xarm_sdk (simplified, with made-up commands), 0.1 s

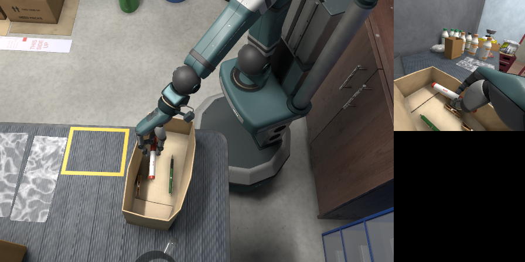R 498 214 873, 12 51 -85, 97 -23 0, 4, tips 15 34 124, 15 62 125, 6 44 70. Camera 544 571 1745, -20 -39 -90, -93 37 4
arm.set_servo_cartesian([498.5, 213.5, 872.7, -180.0, -31.8, 76.9])
arm.set_gripper_position(35)
arm.move_thumb(14.5, 33.9, 124.4)
arm.move_index(15.4, 61.6, 125.3)
arm.move_middle(6.3, 44.1, 70.0)

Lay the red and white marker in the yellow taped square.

arm.set_servo_cartesian([534.4, 183.3, 892.6, -180.0, -31.8, 72.4])
arm.set_gripper_position(0)
arm.move_thumb(15.0, 37.7, 123.6)
arm.move_index(15.3, 58.1, 124.3)
arm.move_middle(6.2, 43.9, 69.8)
